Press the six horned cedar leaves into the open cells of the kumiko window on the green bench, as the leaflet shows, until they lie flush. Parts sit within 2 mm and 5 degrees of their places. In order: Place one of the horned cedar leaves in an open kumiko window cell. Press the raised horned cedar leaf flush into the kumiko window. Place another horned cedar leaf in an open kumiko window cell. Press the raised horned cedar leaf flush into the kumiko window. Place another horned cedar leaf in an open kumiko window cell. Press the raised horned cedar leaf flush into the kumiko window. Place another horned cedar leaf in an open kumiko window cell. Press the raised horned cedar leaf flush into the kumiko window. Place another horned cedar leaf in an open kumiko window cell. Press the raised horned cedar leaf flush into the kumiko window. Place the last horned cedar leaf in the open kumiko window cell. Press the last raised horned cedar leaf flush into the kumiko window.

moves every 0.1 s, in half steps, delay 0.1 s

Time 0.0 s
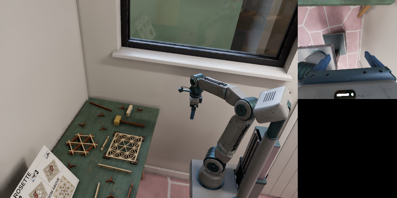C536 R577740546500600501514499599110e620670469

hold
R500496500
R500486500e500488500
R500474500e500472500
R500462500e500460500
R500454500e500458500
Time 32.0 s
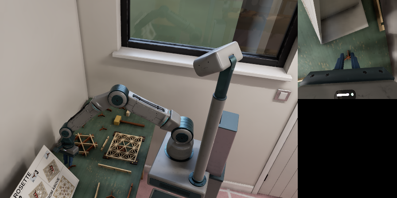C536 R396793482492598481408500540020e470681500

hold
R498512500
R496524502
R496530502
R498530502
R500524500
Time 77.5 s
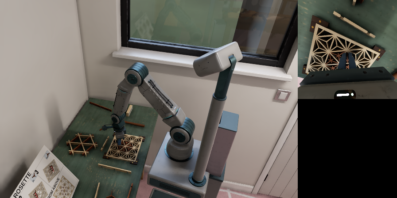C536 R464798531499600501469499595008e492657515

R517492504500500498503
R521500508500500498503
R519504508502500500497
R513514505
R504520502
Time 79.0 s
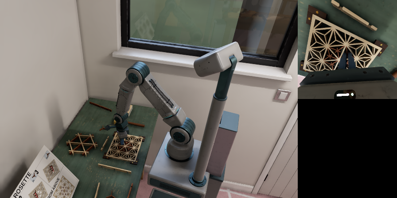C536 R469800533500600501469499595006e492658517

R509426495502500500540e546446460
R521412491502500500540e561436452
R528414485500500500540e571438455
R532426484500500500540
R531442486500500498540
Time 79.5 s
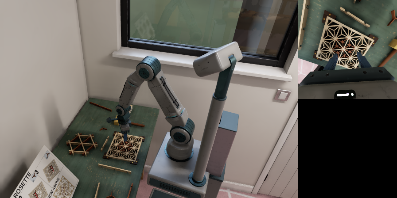C536 R473780530499600502469498595079e506644508

R521460489500500498516
R511476495
R508488497
hold
hold
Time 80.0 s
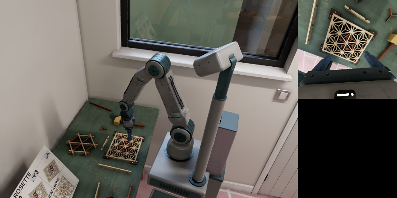C536 R478772528500600502470498595110e516638503

hold
hold
hold
hold
hold
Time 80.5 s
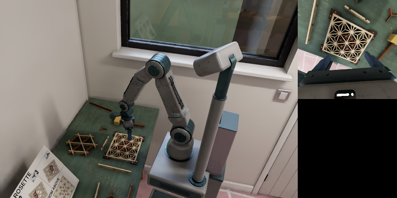C536 R478772528500600502470498595110e516638503

hold
hold
hold
hold
hold
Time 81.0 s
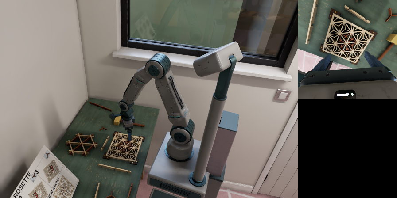C536 R478772528500600502470498595110e516638503

done
